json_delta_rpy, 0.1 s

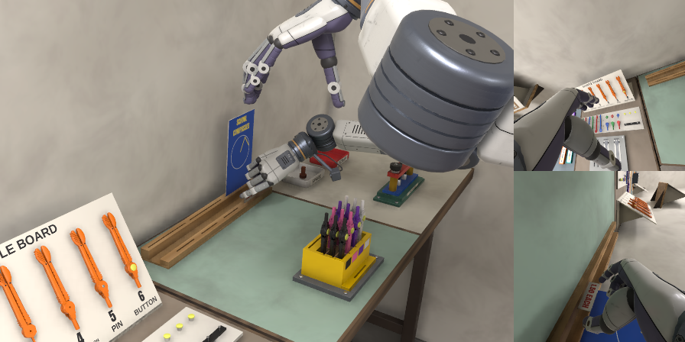R 668 -492 46, 70 -23 -67, 31 95 0, 44, tips 15 6 125, 15 87 125, 7 43 74, -10 40 66, -22 39 60. L 523 20 432, 0 0 -100, -100 0 0, 96, tips 15 12 123, 21 -106 124, 4 -106 125, -13 -107 122, -28 -104 102. Base. Camera 444 787 643, 15 -91 -39, -98 -18 4

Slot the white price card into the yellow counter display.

{"right": {"position": {"x": -0.1, "y": -0.8, "z": -1.7}}}
